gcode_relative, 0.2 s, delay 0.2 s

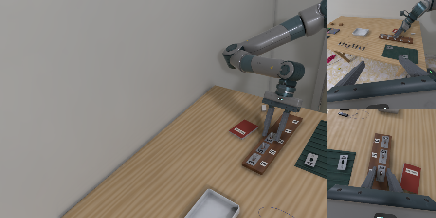R 566 -340 833, 48 -9 -87, -18 -98 0, 39. L 641 83 1035, 15 -74 -66, -97 -24 4, 128. Camera 1345 -186 1550, -62 -54 -57, -55 82 -18

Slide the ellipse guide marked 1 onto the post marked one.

T1 G91 G1 X0.1 Y0.4 Z0.0 A0.1 B-0.1 C0.0 S26.8
